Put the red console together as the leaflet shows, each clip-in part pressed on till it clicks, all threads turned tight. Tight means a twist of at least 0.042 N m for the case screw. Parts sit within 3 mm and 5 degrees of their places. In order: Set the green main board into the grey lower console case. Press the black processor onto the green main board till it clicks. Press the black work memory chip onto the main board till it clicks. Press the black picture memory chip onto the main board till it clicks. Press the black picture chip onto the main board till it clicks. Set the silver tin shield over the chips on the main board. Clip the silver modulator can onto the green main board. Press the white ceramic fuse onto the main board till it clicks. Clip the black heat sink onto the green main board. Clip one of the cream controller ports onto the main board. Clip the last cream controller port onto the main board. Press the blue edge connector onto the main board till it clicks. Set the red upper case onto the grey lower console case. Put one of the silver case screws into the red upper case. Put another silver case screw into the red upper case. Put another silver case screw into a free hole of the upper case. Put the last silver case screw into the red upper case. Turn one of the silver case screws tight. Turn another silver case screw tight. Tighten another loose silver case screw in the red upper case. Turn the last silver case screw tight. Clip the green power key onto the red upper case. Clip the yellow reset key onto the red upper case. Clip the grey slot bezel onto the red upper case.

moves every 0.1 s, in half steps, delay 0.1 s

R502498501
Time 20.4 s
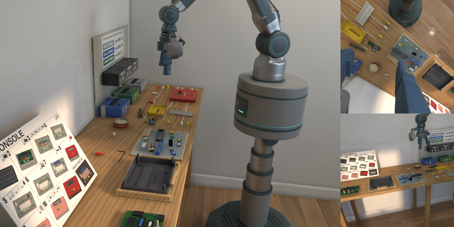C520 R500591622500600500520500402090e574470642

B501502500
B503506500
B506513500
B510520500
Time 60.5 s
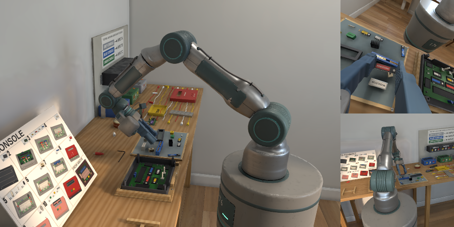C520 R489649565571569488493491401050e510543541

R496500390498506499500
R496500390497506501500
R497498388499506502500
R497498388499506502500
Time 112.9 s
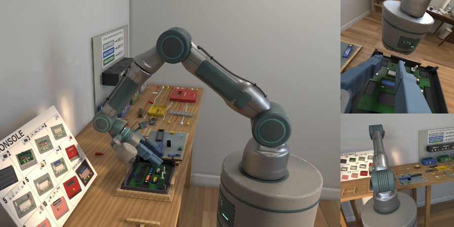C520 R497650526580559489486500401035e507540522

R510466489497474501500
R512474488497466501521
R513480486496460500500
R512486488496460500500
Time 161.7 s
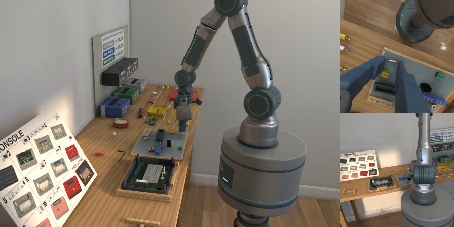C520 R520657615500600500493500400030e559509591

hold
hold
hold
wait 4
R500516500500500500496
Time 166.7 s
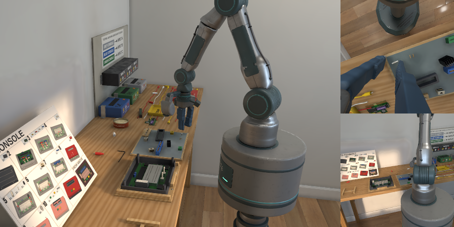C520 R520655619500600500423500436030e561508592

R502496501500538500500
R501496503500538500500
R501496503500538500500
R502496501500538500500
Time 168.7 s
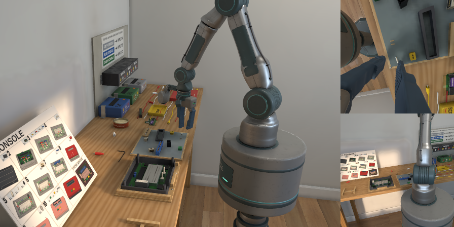C520 R520654622500600500426500568030e561509593

R502498501500538500500
R502498501500538500500
R502498501500538500500
R504498502499540502500
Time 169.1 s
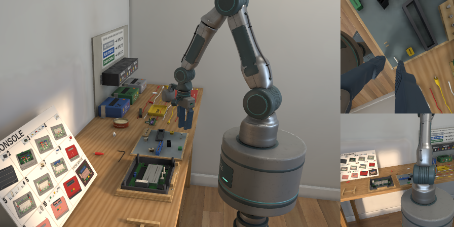C520 R520654622501600500448501586030e561509594

R504500502502540501500
R502500501502538501500
R500500500500538500500
R502502501500538500500
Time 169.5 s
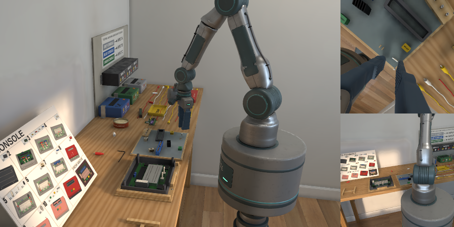C520 R520655623500600500475500597030e561509594

R504502502500536500500
R504504502500534500500
R502508501500528500500
R501510498500520500500
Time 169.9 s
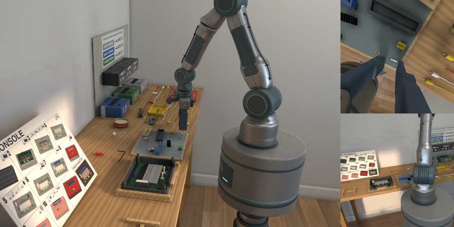C520 R520656623500600500502500600030e560510595

R501506498
hold
hold
hold
hold
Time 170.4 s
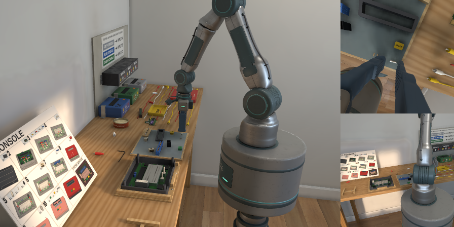C520 R520657623500600500507500600030e559510596

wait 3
R502510501502500501496
R501522503
R502522501
R503514499
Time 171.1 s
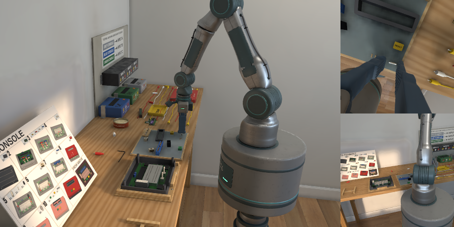C520 R520661624500600500508500600026e556512598

hold
R503500497
R502498492
R501498487
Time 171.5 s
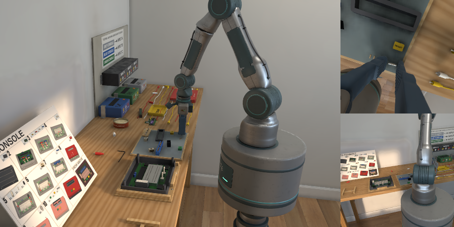C520 R520662623500600500508500600026e556512598

R500498485
R500498487
R500498491
hold
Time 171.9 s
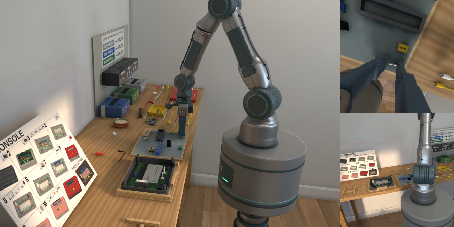C520 R520662621500600501507499600026e555512597

hold
R503496499
R503494499
R502490501500500500504
R502482501
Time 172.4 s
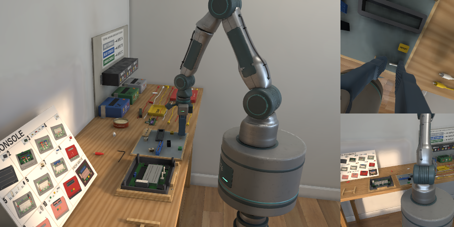C520 R520661621500600500507500600026e556512597

R502474501
R503480499
hold
hold
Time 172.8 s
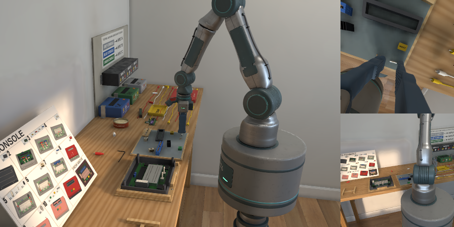C520 R520658621500600500507500600030e558510595

hold
hold
R503496499
hold
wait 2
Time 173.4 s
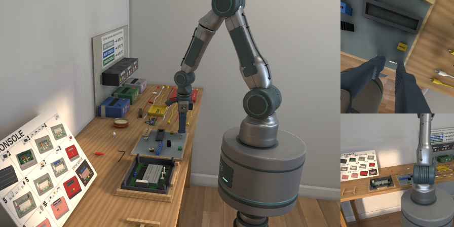C520 R520658621500600500507500600030e558510595

hold
R503486508500500509500
R503476517501500518495
R504474529502500525500
R506480534504500530500
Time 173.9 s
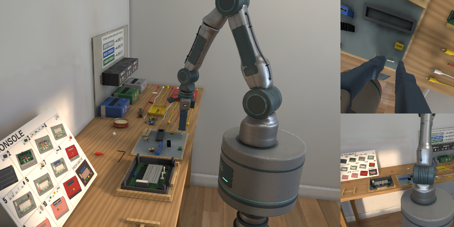C520 R520655625489599500507500600025e564508595

R506488536504500530500
R507492532503500528500
R506494529503500526500
R507492528503500526500
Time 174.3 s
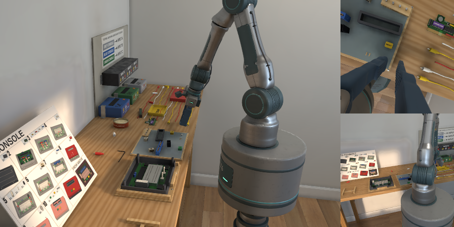C520 R521653632469595502508501600025e571507598

R506490529503500528500
R504490535503500532500
R503488541504500535500
R503488541506500536500
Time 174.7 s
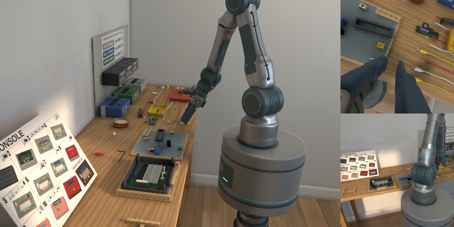C520 R521651640449586503508501600025e575508605

R505488542505500537500
R505486542505500537500
R507486543505500537500
R506486540505500537500
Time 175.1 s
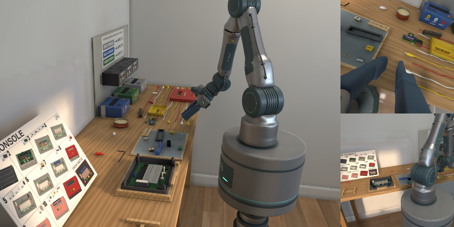C520 R522649649428569506508500600025e579514618

R506486540505500537500
R507486541505500537500
R507488541504500539500
R507490541503500537500
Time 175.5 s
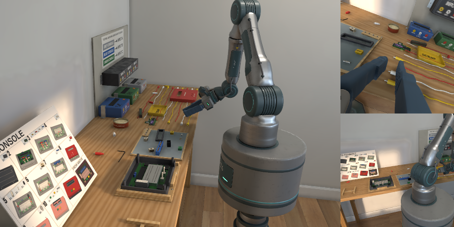C520 R524647658412547507508499600025e585523634

R507494538504500535500
R506500529502500529500
R506510520502500521500
R504510511501500512500
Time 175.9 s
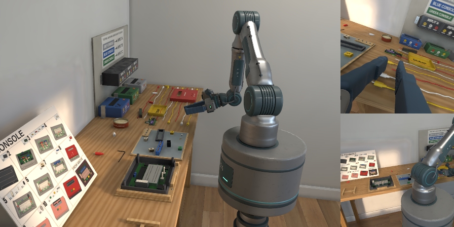C520 R525647665404528507507500600025e589535646

hold
hold
hold
hold
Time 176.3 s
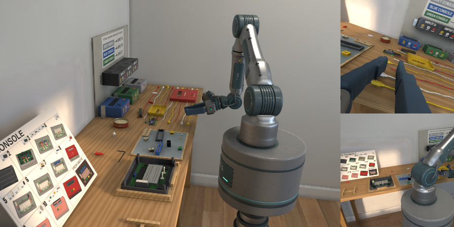C520 R525648666404526507508499600025e589537648

hold
R498500499
hold
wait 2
B500501500
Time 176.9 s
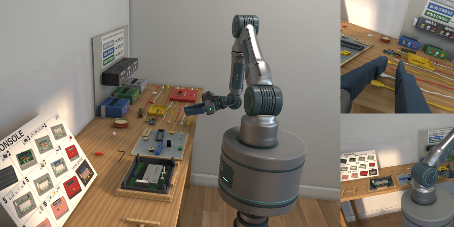C520 R525648666404527507508499600025e589537648

B503508500
B509521500
B515535500
B520546500
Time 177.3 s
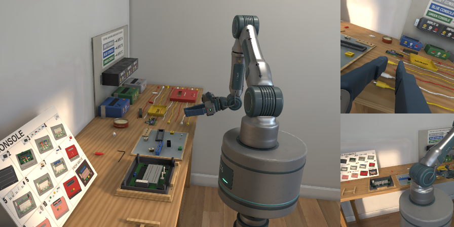C520 R523648657404526507507500600025e587537639

B523552501
B524555501
B523553500
B520547500
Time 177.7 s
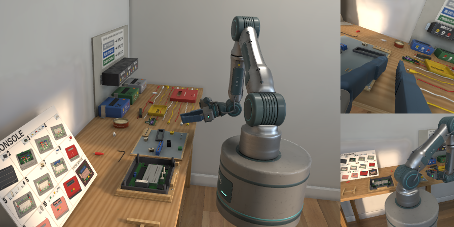C520 R518648633404527507507499600025e582537616

B515537500
B510524500
hold
hold
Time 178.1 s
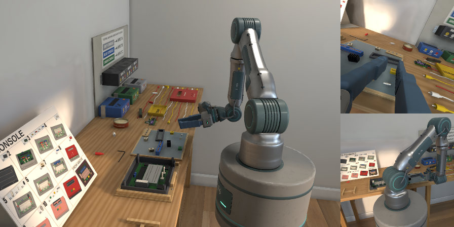C520 R515648621404527508508499600025e580537604

hold
hold
hold
hold
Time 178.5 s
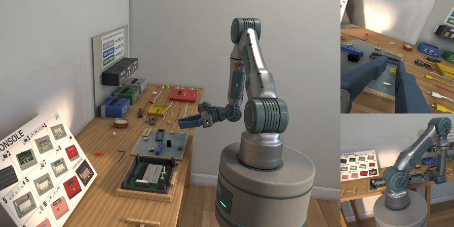C520 R516648622404527507507499600025e580537604

hold
hold
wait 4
R503512499
R503526497
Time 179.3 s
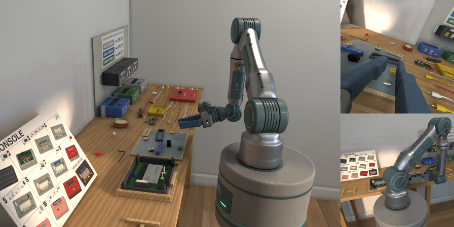C520 R516649622404527507507499600025e580538605

R505536498
R505536498
R503530499502500501500
R501524498
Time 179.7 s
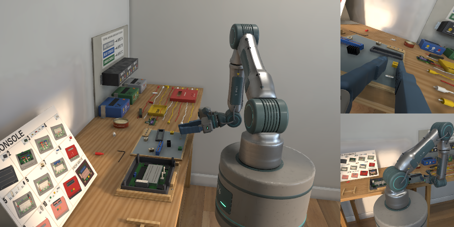C520 R517657622404526507507499600025e580545610

R502514496
R502506496
hold
hold
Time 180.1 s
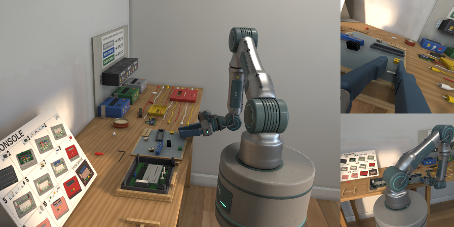C520 R517659622404526507507499600024e580547612

hold
hold
hold
R501498498500500500492
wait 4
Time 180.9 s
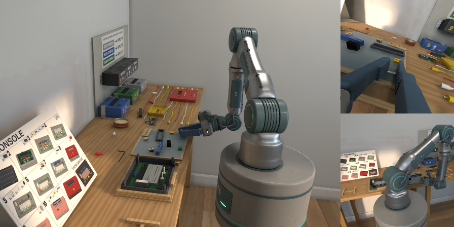C520 R517659622404526507507499600018e580547612

hold
R501496498
R501492498
R501490498
R501488498
R501488498
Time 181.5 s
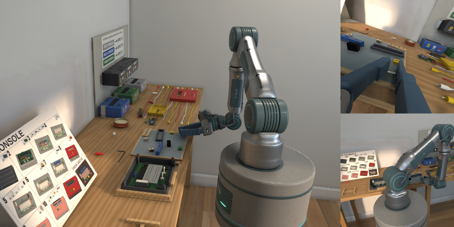C520 R517658622404526507507499600018e580546611

R501490498
hold
hold
hold
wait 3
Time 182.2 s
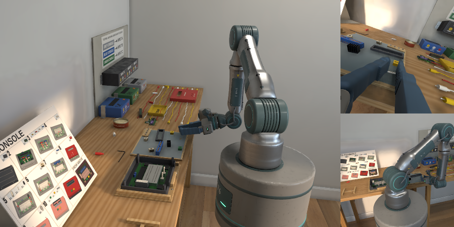C520 R517657622404526507507499600018e580545610

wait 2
R501488498
R499478497500498500500
R500472491502490501500
R499474484503482499500
R496480476504472500500
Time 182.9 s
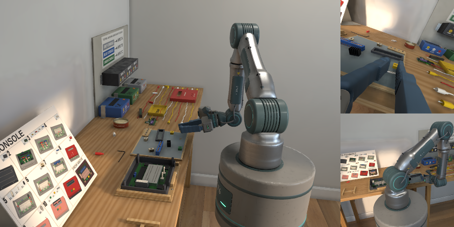C520 R516653621403526503503499600019e580541608

R494486471504466500500
R495490469505462498500
R495492469507460499500
R495494467506460501500
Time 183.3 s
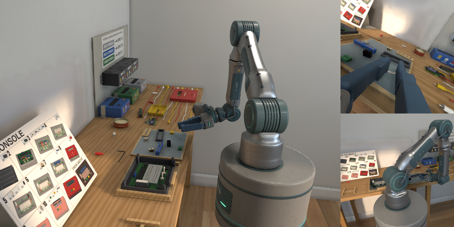C520 R515650615406527480478495597018e578540607

R495496467506460501500
R497496468506462501500
R497496468506462501500
R497496468506462501500
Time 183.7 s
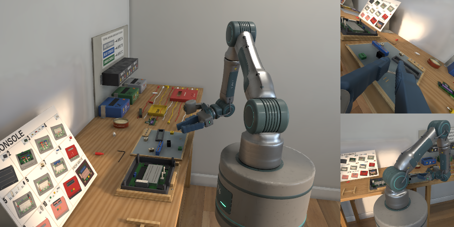C520 R514650608415529456451491587018e574541607

R497496468506460501500
R497496468504460500500
R498496471506462501500
R498496471506462501500
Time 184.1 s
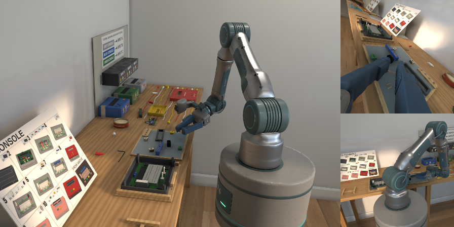C520 R514650602431531434429487569018e567543606

R498496471506462501500
R499498469506460501500
R501496470505460503500
R502496472505462503500
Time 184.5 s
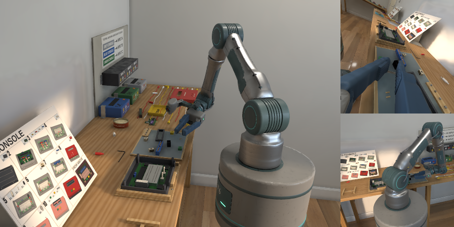C520 R513650595452534419412484545018e559544605

R502496472505462503500
R500496471505462503500
R499496473505460503500
R501496474505460503500
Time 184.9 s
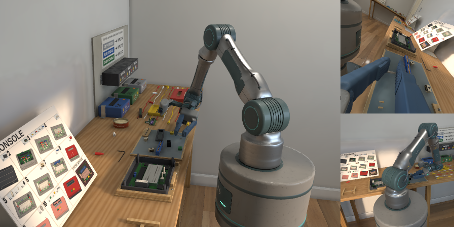C520 R513649590476537410404481518018e550545601

R502498472505462503500
R502496472505462503500
R501496474505462503500
R502496477507462503500
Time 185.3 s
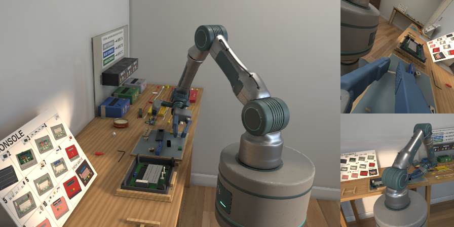C520 R513649584501541409403479489018e541545596

R502498477505460503500
R502496477505460503500
R500496476505462504500
R500496476505462504500
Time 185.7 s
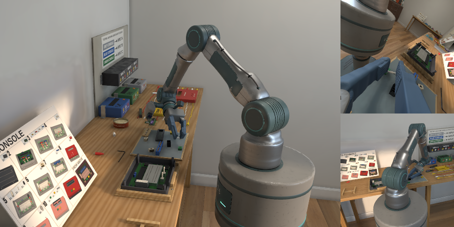C520 R513649580526545414410478461018e533544589

R500498476505462503500
R499496478505462503500
R501496478505460504500
R501496478505460504500
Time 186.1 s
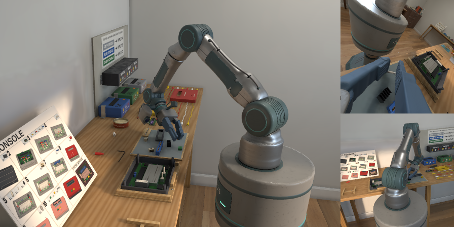C520 R512649575547549426425478437018e526542581

R499498478505462504500
R498496479505462504500
R498496479505462503500
R498496479505460503500
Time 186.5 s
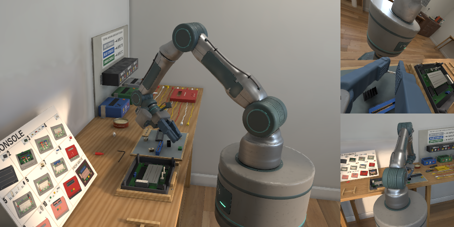C520 R512648571564553444447478418018e520540571

R498496481503460503500
R498496481503462503500
R498496481505462504500
R496496480505462504500
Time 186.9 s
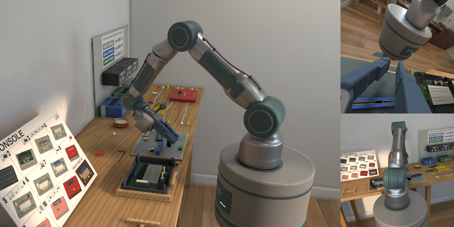C520 R511648567576555466473480406018e516538560

R496496480505462504500
R496498480503462503500
R496496480503460503500
R496496480505460504500
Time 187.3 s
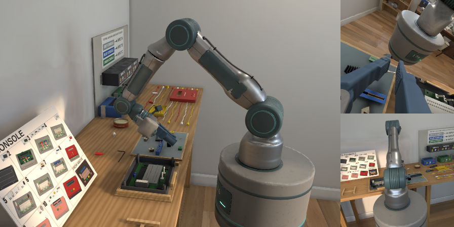C520 R510648563581558490501482402018e514535549

R494496480505462504500
R494496480503462503500
R493496481503462503500
R493496481505462504500
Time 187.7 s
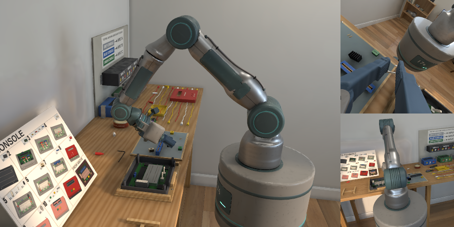C520 R508648558578560515530485406018e514532537

R491496481505462504500
R490496478503460503500
R492496479503460503500
R491496481505462504500
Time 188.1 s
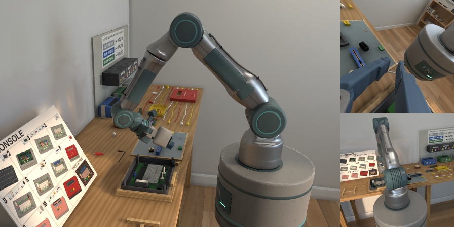C520 R506647554569562538556489418018e516528527

R491496481505462504500
R490498478503462503500
R490498478503462503500
R490500480503462503500
